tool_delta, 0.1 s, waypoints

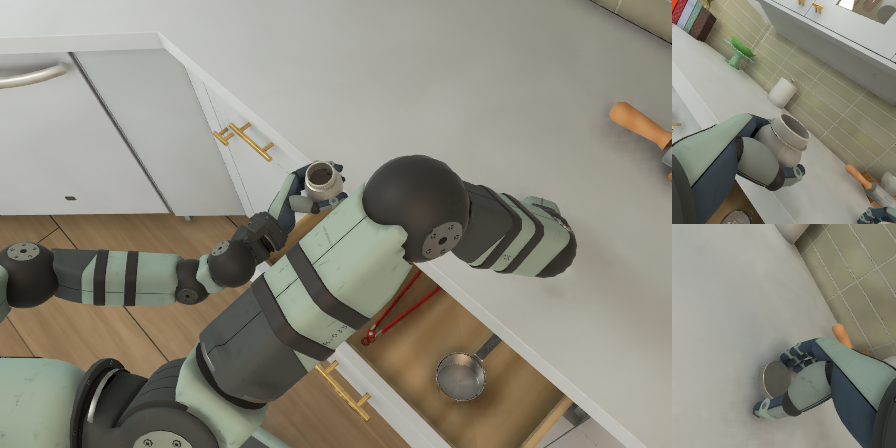R 228 831 430, 0 100 -1, 38 1 92, 64, tips 12 1 105, 18 77 105, 4 78 105, -11 78 102. L -53 762 496, 99 0 15, 15 0 -99, 29, tips 12 -18 103, 18 -65 104, 3 -53 104, -10 -58 102. Camera 1758, -7 87 49, 100 8 0

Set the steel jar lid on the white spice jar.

R500500500500500500498t500500500i500498500m500498500r500498500 L501500501499499500485t503485497i499509499m501504499r500500500
